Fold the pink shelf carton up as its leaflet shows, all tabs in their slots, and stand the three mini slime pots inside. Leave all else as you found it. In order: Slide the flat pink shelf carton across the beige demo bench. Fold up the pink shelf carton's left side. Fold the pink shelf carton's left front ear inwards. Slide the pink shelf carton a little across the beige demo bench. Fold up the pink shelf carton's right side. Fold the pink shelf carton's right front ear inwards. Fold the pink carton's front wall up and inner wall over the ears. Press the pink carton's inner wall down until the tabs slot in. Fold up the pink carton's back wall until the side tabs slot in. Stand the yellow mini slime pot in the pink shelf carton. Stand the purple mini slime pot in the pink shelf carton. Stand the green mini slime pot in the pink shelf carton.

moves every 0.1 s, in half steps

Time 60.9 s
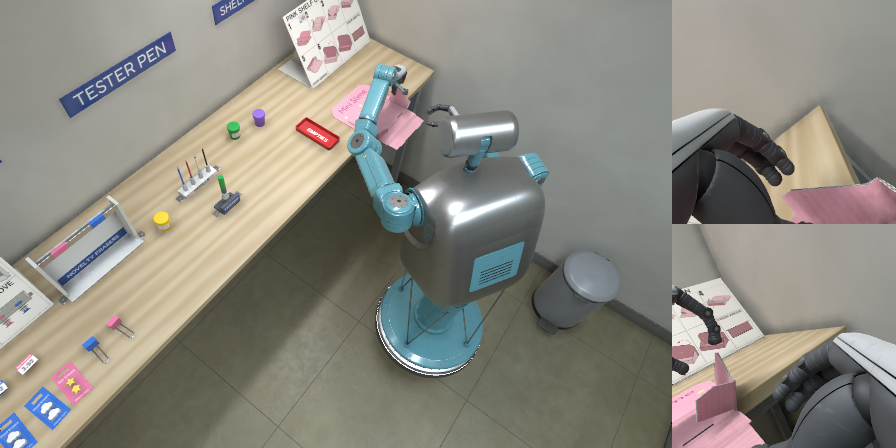C558 R610826581410537521516484597041t515518624i521574625m504575625e686855501 L576808606513596524456527415046t515484624i521423625m504422625e536792510

R510538489 L504498513e507480505
R503522494t500499500
hold
R500502500
L500500500
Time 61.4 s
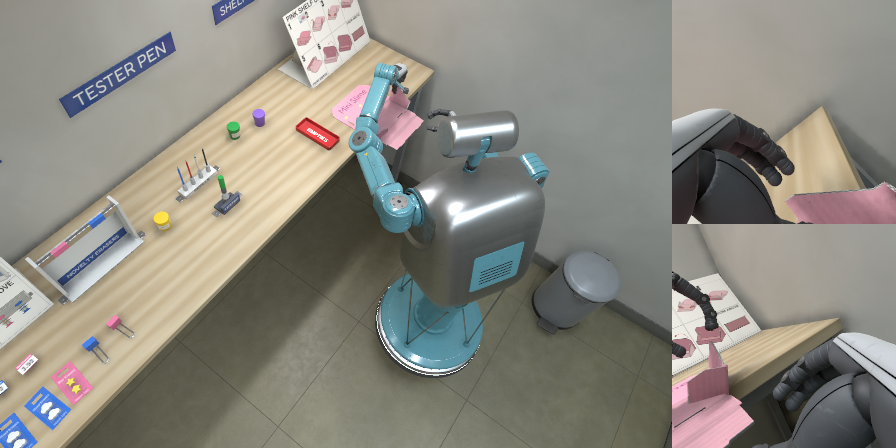C558 R610830580410537521516484597043t515517624i521576625m504576625e688856497 L576808607513596525456528415046t515484624i521423625m504422625e537790510

hold
R498506500 L500508500
R496520497 L500522498
R495532495 L499536496
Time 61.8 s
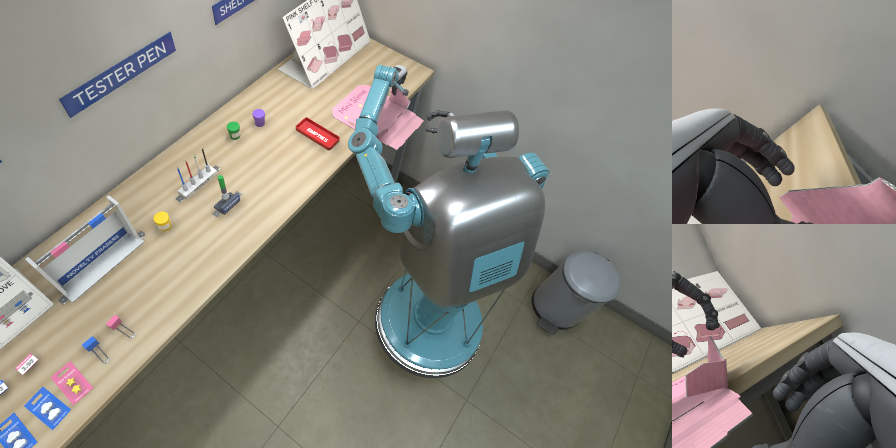C558 R610833579410537521516484597043t515517624i521576625m504576625e688856496 L576811607513596525456528415046t515484624i521423625m504422625e537791510

R491536492 L497546495
R484528487 L493548491
R475516480 L490546488
R470506473 L490538488
